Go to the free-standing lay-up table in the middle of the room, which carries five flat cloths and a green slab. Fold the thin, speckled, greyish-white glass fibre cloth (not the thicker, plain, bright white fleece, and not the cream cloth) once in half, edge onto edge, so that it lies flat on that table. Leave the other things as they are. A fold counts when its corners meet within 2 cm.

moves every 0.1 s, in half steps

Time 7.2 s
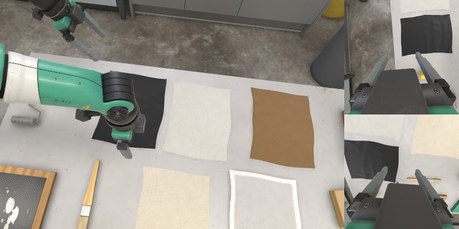C567 R483654302500600500488500401080e440550294 L456653375548588494488500401080e371574386

hold
B500501496
B499503487
B498507473
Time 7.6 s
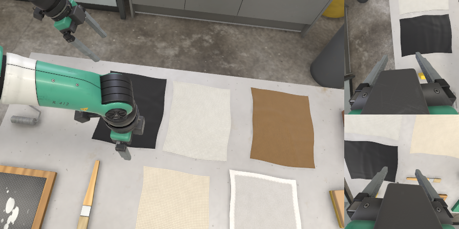C567 R482654300500600500485500401080e440550294 L457653374547588493485500401080e372574386

B497511459
B496514446
B495516436
B495518428
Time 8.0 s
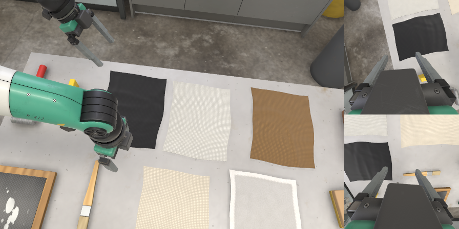C567 R475654292500600500470500405080e433550292 L461653369546588486470500405080e379574394

B495520423
B495520421
B495520421
B495519423
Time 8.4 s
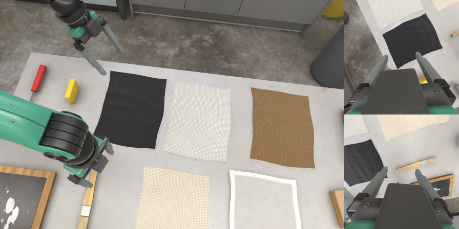C567 R463654282500600500449500414080e422550292 L467653360541588476449500414080e392574403

B495518429
B496516437
B496514448
B497510459
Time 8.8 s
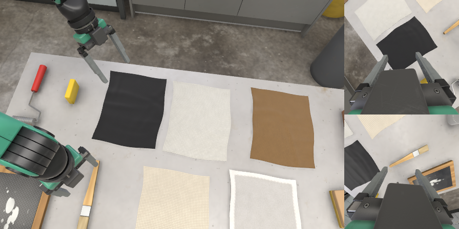C567 R454654277500600500436500423080e413550293 L470653354537588470436500423080e404574408

B498507473
B499503487
hold
hold
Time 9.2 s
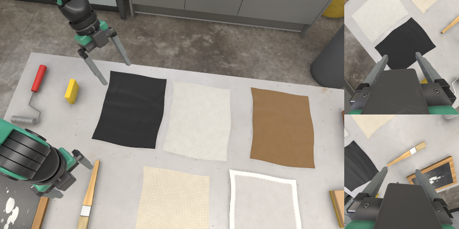C567 R450654276500600500432500426080e411550294 L470653351535588468432500426080e407574409

hold
hold
hold
R520494502499494494460 L521498485499498498460
R543488502497490488460 L544496469498496497460
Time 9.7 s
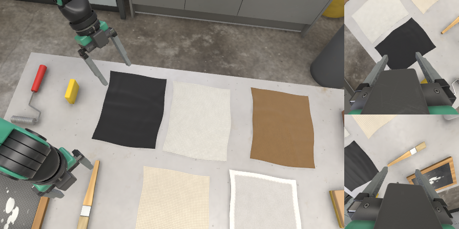C567 R451654276501600500433501426071e411550294 L471653351536588468433500426076e408574409

R573478505495482480460e496512516 L575492446496494493460
R591470508493476474466e488522523 L596486431495492491461
R597462514491472470500e484528528 L610478423494490490500
R601456517492472467500e486524527 L616470417494490490500
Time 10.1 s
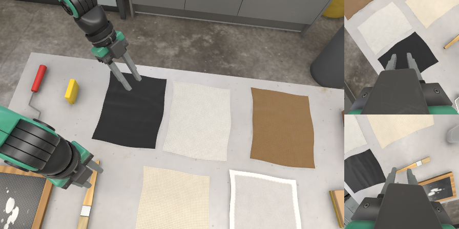C567 R464649277515599497443506418030e410552297 L485651340541585467436501423030e416577401

R599450522492472467500 L616464417496490489500
R596448524490472468500 L614458418496490489500
R594442528490472468500 L612452419493490488500
R591438532490472468500 L612446422493490488500
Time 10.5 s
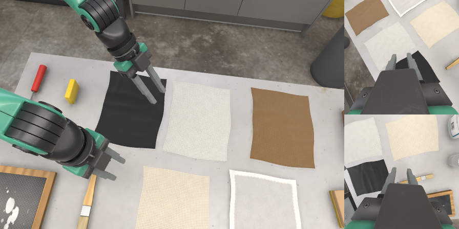C567 R479641281531595496457510410030e409555301 L503645328548581467440502420030e429577389

R585436533490472468500 L610440423493490488500
R583432537489472467500 L607434426494490490500
R576430538488472468500 L605428426494490490500
R571426541488472468500 L602422429492488491500
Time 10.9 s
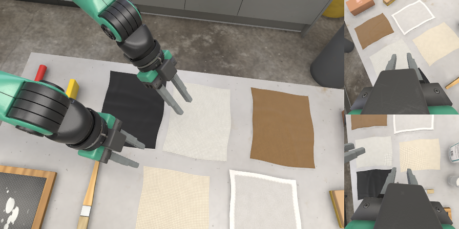C567 R490632286545589496471511405030e407557304 L517636318553578467444503417030e441574378

R568422543489474469500 L599418431491488489500
R563420546489474469500 L597412432491490489500
R558418549489474469500 L595408436491490489500
R553416550489474469500 L593402437491490489500
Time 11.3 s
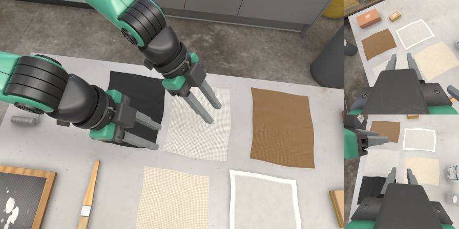C567 R501618293561579498488507401030e405559307 L534622306560573466450501414030e451568368

R547414551489474469500 L589398442492490491500
R543414551489476469500 L583396443492490491500
R535424547489478474500 L570406453495492491500
R525440538491484477500 L554424465495492491500
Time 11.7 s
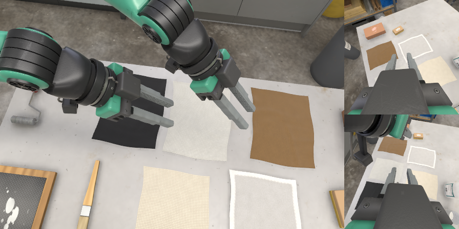C567 R508606301572569502501502400030e403561310 L546607298565569467454500411030e461560360

R514460524 L533452478
R508478514498494492500
L507490496
hold
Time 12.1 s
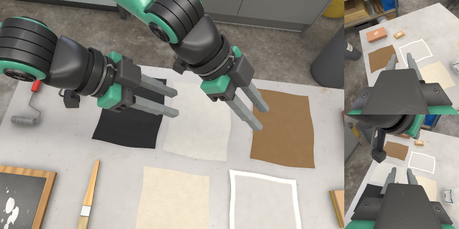C567 R509602303575566503505500400030e403562311 L549602296567567467456500410030e463556357

R500500500
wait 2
R500504500 L500504500
R500512500e498514501 L500512500e500512500
R500524500e498524501 L500522500e500524500
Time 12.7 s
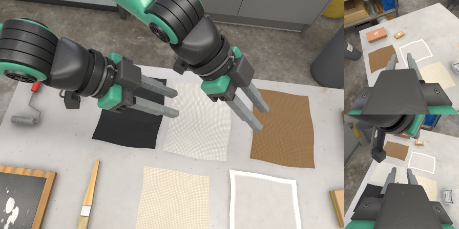C567 R509603303575566504505500400030e403562311 L550603296567567467456500410030e463557357

R500534500e498538501 L500534500e500538500
R500544500e498548501 L500546500e500548500
R500556500e498556501 L500556500e500554500
R500566500e498560501 L500566500e500558500
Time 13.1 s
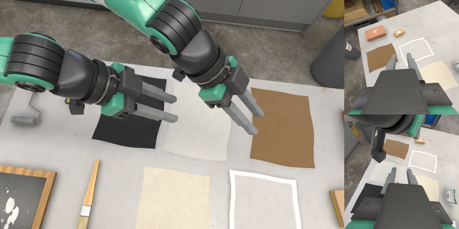C567 R509610303575566504505500400030e403569311 L550610296567567467456500410030e463563357

R500572500e498560501 L500572500e502558499
R500568500e498560501 L500568500e500558500
R500564500e500560500 L500564500e500558500
R500560500e500560500 L500560500e500560500
